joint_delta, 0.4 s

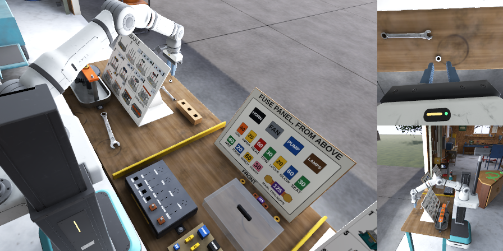R joints 69 63 56 1 61 16, 319 -664 67, 1 1 -100, 100 9 1, 30. Torso joints 578. Base. Camera -583 -52 774, 52 -47 -71, -56 -82 13

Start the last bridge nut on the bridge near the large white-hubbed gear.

R505517505495476488500 B500500500
